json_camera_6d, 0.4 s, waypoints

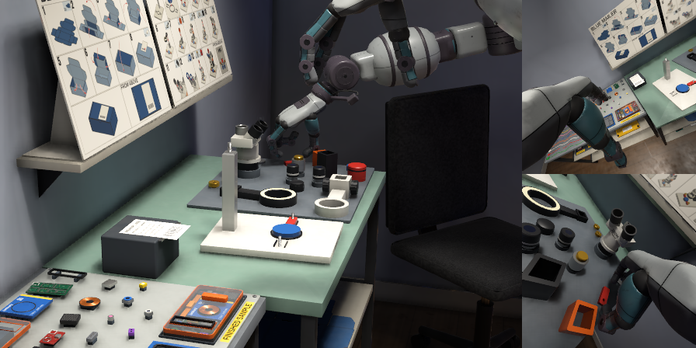R 82 -48 2290, -10 91 40, -95 3 -30, 34, tips 23 20 138, 23 95 140, 9 55 91. L 148 -148 1282, -1 95 30, 98 8 -21, 119, tips 22 14 152, 30 -130 154, 6 -130 154. Base. Camera 662, 1 -96 -30
{"right": {"position": [0.082, -0.048, 2.290], "rotation": [0.283, 0.415, -0.865, -0.954, 0.032, -0.297], "gripper": 0.034, "thumb": [0.023, 0.020, 0.138], "index": [0.023, 0.095, 0.140], "middle": [0.009, 0.055, 0.091]}, "left": {"position": [0.148, -0.148, 1.282], "rotation": [0.221, -0.288, 0.932, 0.975, 0.079, -0.207], "gripper": 0.119, "thumb": [0.022, 0.014, 0.152], "index": [0.030, -0.130, 0.154], "middle": [0.006, -0.130, 0.154]}, "base": [0.000, 0.000, 0.000]}

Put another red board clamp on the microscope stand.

{"right": {"position": [0.084, -0.048, 2.290], "rotation": [0.583, 0.347, -0.735, -0.805, 0.126, -0.579], "gripper": 0.017, "thumb": [0.024, 0.030, 0.133], "index": [0.025, 0.086, 0.135], "middle": [0.009, 0.054, 0.092]}, "left": {"position": [0.148, -0.149, 1.282], "rotation": [0.220, -0.286, 0.933, 0.976, 0.077, -0.206], "gripper": 0.119, "thumb": [0.022, 0.014, 0.152], "index": [0.030, -0.130, 0.154], "middle": [0.006, -0.130, 0.154]}, "base": [0.001, 0.000, 0.000]}
